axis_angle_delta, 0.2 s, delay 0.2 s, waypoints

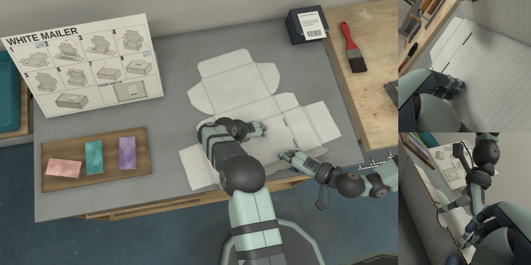R 407 -33 58, 38 28 -88, 71 53 47, 23, tips 15 14 91, 14 63 91, 5 37 63, -9 34 56. L 524 31 13, 1 -3 -100, -4 100 -3, 81, tips 13 10 103, 18 -89 104, 1 -92 105, -11 -90 102. Base. Camera 289 283 1006, 30 -9 -95, -30 -95 -1

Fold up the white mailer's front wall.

right position: 5.7 -1.8 0.0; rotation: -0.51 0.86 0.00 4.6; gripper: 2.0; thumb: -0.2 0.3 -0.2; index: 0.0 0.0 0.0; middle: 0.0 0.0 0.0; ring: 0.0 0.0 0.0
left position: -0.3 0.3 -1.3; rotation: 0.73 0.67 0.12 1.5; thumb: 0.0 -0.2 0.1; middle: 0.1 0.0 0.1
base: 0.0 0.0 0.0
